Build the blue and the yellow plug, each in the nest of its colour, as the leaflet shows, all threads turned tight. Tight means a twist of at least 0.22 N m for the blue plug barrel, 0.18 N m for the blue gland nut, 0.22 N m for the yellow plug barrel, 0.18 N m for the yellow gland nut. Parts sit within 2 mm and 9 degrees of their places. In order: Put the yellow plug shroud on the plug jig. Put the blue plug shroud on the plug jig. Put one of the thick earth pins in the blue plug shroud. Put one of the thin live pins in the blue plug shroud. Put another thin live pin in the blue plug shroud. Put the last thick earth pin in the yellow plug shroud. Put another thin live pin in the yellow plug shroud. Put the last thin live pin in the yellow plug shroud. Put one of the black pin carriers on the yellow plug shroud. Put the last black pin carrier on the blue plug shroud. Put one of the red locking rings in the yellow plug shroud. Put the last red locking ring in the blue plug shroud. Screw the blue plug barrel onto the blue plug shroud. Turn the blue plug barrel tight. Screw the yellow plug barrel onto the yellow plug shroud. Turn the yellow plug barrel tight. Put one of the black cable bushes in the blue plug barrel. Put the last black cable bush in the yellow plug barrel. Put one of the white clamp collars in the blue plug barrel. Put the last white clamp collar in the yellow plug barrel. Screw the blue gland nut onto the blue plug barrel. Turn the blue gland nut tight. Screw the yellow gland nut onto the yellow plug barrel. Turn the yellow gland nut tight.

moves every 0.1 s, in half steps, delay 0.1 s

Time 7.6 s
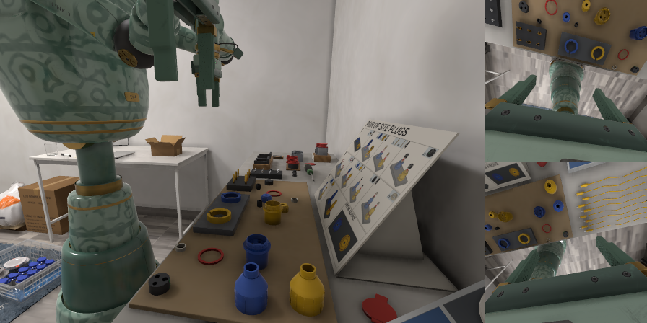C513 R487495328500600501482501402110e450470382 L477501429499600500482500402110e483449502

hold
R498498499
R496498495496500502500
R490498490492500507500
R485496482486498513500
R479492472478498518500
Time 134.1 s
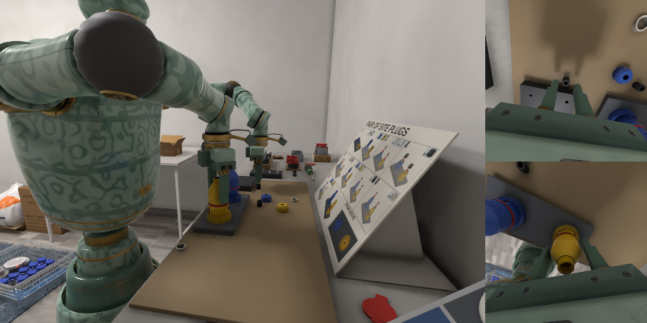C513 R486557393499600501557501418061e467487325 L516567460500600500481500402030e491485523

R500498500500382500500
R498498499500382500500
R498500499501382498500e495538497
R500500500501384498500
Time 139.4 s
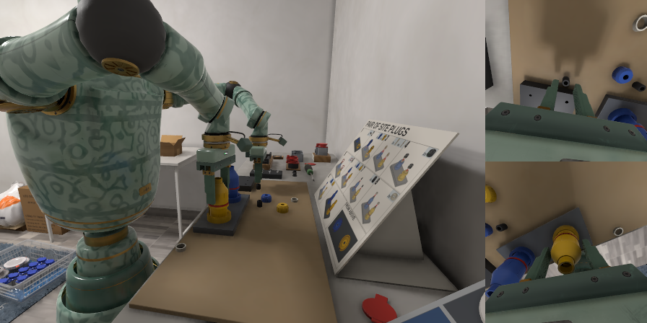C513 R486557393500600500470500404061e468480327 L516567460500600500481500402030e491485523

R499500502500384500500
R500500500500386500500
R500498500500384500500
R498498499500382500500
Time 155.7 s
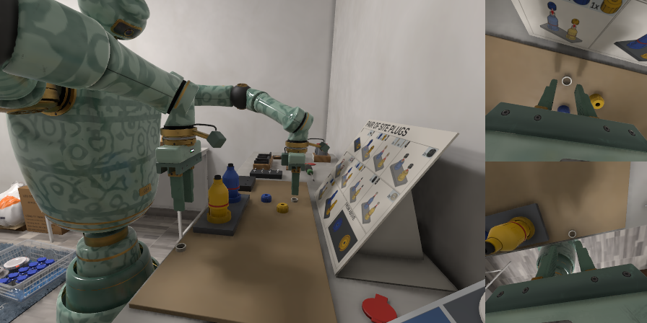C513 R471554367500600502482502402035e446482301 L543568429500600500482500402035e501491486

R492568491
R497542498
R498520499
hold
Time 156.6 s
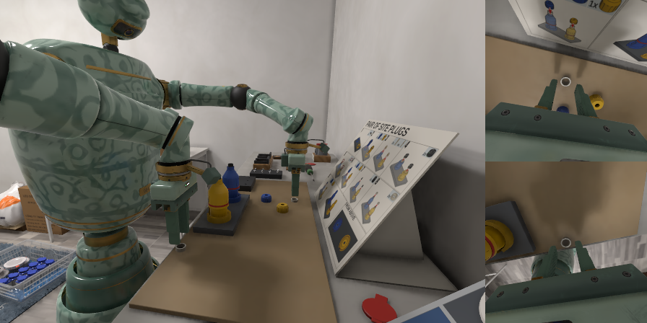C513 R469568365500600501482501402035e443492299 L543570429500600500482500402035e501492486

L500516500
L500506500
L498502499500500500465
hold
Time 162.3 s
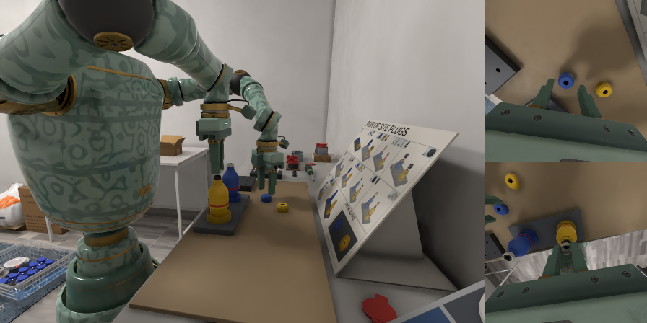C513 R487540394500600501482501402020e465473325 L520567431500600500549500413046e500478492

R498508499 L500540500
R501512498 L500536500
R501512498 L500518500
R498512499 L497506501
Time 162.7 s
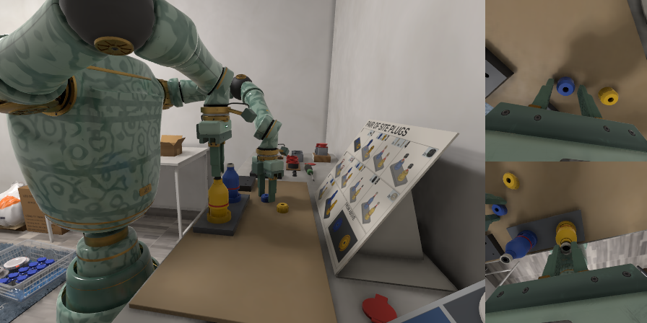C513 R487542393500600501482501402020e466474324 L520574431500600500549500413046e501482491

R497510501 L497502501
R499506502
hold
hold
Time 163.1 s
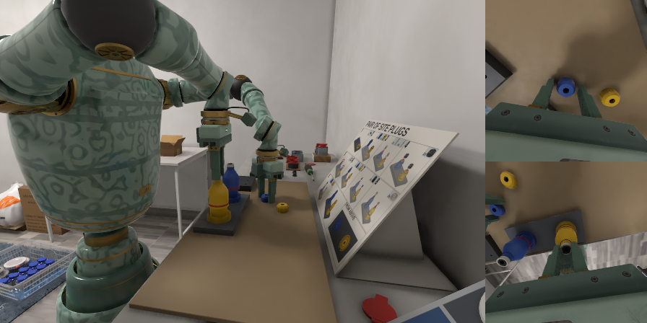C513 R487544393500600501482501402020e466475324 L520574431500600500548500413046e501483491

R498500499500500500510 L500498500500498500460
L500498500500498500460
L500498500500500500468
R499498502
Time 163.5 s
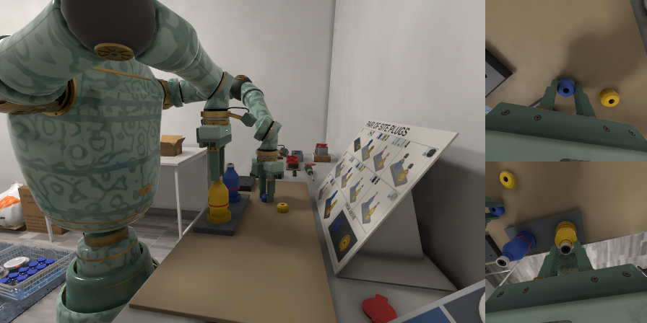C513 R487544393500600501482501402030e466476324 L520574431500600500549500413032e501483491

R499494502500498500500
R500478500500494500500 L497500501
R503460499500486500500
R513462498500460500500
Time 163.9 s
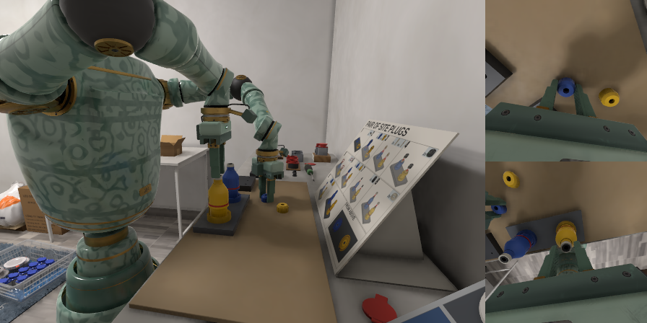C513 R487541393500600501485501401030e466474324 L520574431500600500549500413032e501483491

R521476496500432500503
R529490493499408502500
R533496494500394500500
R533498494500390500500e510552503
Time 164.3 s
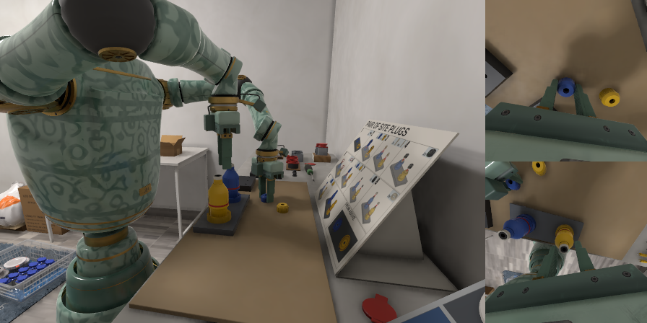C513 R492536392499600501539501408033e466476324 L520574431500600500549500413032e501483491

R533500494498388499504
R532502495499388497500
R534500496501388498500
R533500494500386500500
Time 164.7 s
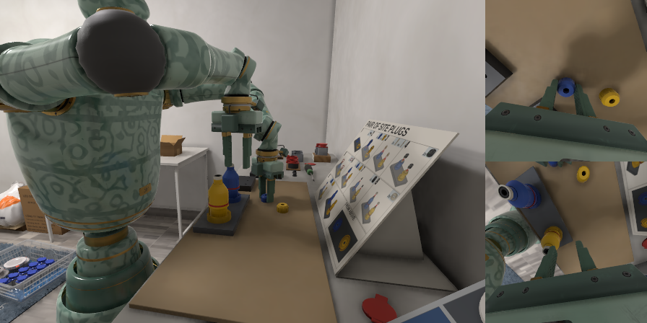C513 R500536391500600501595500468037e468486325 L520574431500600500549500413032e501483491

R533500494498386499503e507548516
R533500494498388499500e507550520
R535500495498386499500e508546523 L500496500
R535498495501388498500e507540525 L500484500
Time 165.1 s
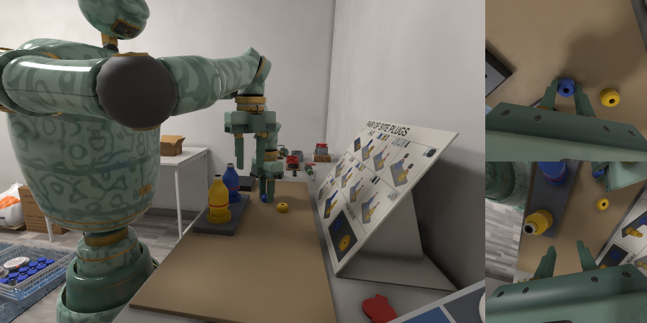C513 R507536390499600500587501550040e470496329 L520574431500600500549500413032e501483491

R533498494501388498504 L497468501
R533498494499388497500e506522522 L497440501
R533502494498388499500e508506518 L497420501
R533504494500388500500e508504518 L496410500
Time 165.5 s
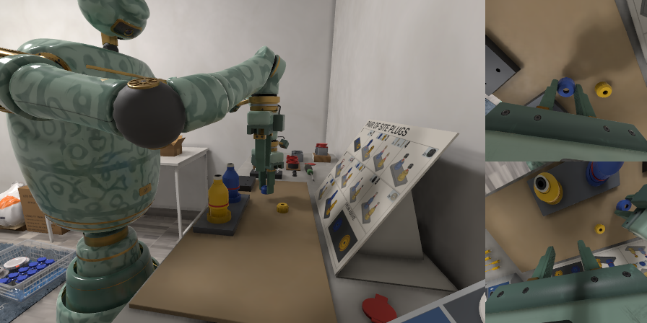C513 R515537388500600501521500598044e471503334 L520565431500600500549500413032e500478493

R533512494501388498503e505512519 L490410497499502502500
R533542494501390498500e499536522 L468408491500506500500
R531568494499398497500e495560529 L442412488500510500500
R523568497499422497500 L417426480502514501500
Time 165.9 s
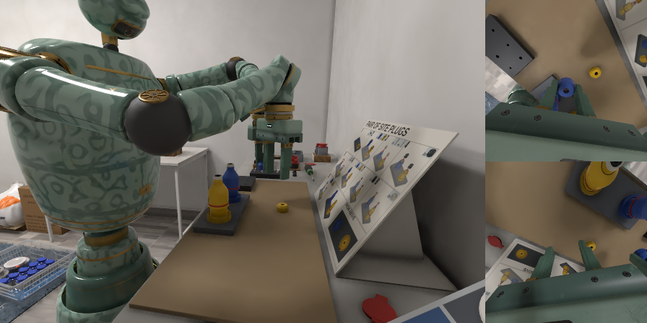C513 R523543387499600501442499581047e472507339 L515545430501600499546499411032e497466495

R513550498498448499500 L401444476502518501500
R505528499500474500500 L407474477502516501500
R500508500501492498500 L425502483501514503500
R500500500 L454520488
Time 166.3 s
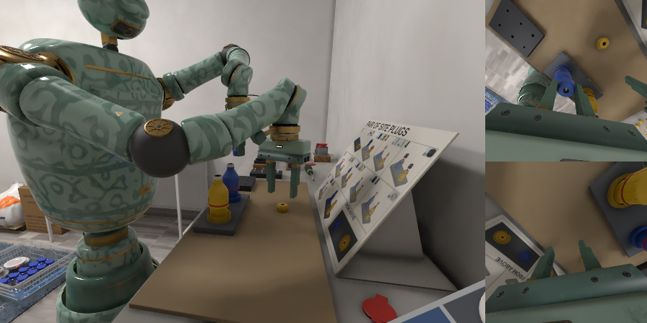C513 R525552386499600501419499558047e471517344 L497536425500600500536500407032e493455494

L478526494499504502500
hold
L497504501
hold
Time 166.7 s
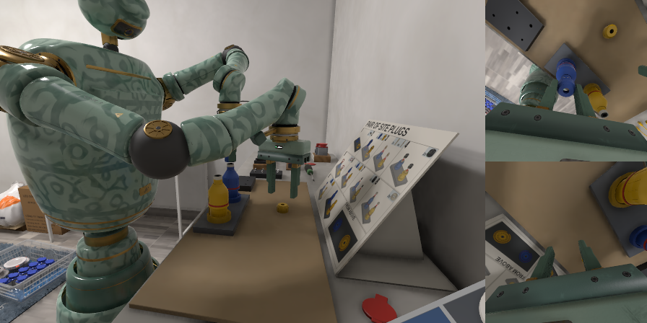C513 R525552386500600501419500558047e470517343 L492540424499600500533500406032e494456491

hold
L500506500
L501512498
L500514500
L498516499
